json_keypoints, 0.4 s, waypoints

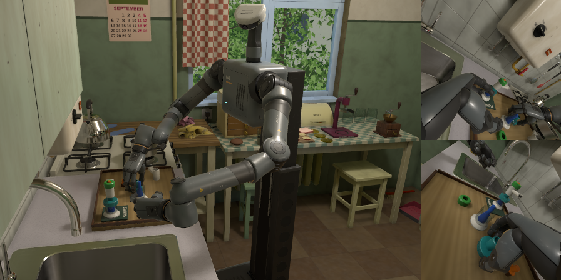R 564 -8 36, 3 3 -100, 70 71 4, 52, tips 17 13 124, 27 81 125, 6 81 125, -13 41 67. L 595 281 137, -24 -95 -20, -96 22 15, 35, tips 17 -11 124, 27 -81 125, 6 -44 75, -13 -40 67. Camera 864 1374 726, -39 -86 -33, -91 41 2
{"right": {"points": [559.9, -11.6, 156.1, 538.6, -33.5, 34.7, 588.9, 17.5, 37.8], "thumb": [16.8, 12.9, 123.8], "index": [26.7, 81.1, 124.8], "middle": [5.6, 81.2, 124.8], "ring": [-13.1, 40.6, 66.7]}, "left": {"points": [624.7, 395.3, 161.4, 569.2, 287.3, 141.2, 621.8, 275.6, 133.0], "thumb": [16.9, -11.5, 123.7], "index": [26.7, -81.1, 125.0], "middle": [5.6, -43.9, 74.5], "ring": [-13.1, -40.0, 66.7]}}

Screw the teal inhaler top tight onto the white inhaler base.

{"right": {"points": [559.9, -11.5, 153.8, 546.6, -25.8, 32.9, 581.3, 9.5, 35.0], "thumb": [16.8, 18.7, 123.9], "index": [26.4, 73.6, 124.8], "middle": [5.6, 73.4, 124.8], "ring": [-13.5, 40.6, 66.8]}, "left": {"points": [624.8, 395.2, 161.2, 569.1, 287.3, 141.1, 622.0, 275.5, 132.8], "thumb": [17.0, -11.3, 123.6], "index": [27.1, -81.2, 125.1], "middle": [5.6, -43.9, 73.9], "ring": [-13.2, -40.0, 66.2]}}
